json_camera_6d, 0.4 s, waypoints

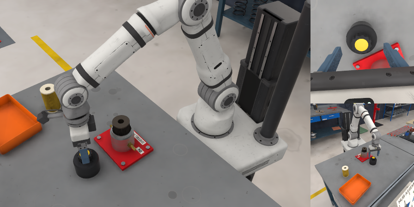R -214 131 940, -2 73 69, -27 -66 70, 85. Base. Camera 846, 0 -73 -69
{"arm": {"position": [-0.214, 0.131, 0.940], "rotation": [-0.962, 0.178, -0.209, -0.274, -0.664, 0.696], "gripper": 0.085}, "base": [0.000, 0.000, 0.000]}

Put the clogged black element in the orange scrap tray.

{"arm": {"position": [-0.174, 0.060, 0.922], "rotation": [-0.968, 0.159, -0.192, -0.249, -0.668, 0.701], "gripper": 0.085}, "base": [0.000, 0.000, 0.000]}
